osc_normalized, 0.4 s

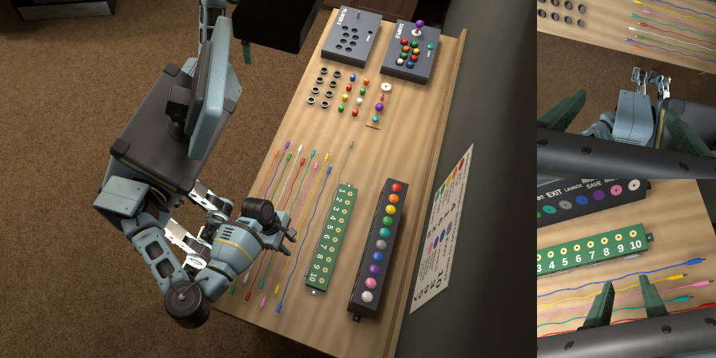R 497 -140 145, 49 0 -87, -1 -100 0, 36. L 221 291 489, 0 0 -100, 0 -100 0, 110. Base. Camera 612 -593 1396, -18 45 -87, 93 36 -1

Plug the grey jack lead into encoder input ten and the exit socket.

[0.228, -0.109, -0.398, -0.004, -0.162, -0.010, 0.34, 0.000, 0.000, 0.000, 0.000, 0.000, 0.000, -1.00, 0.000, 0.000, 0.000]
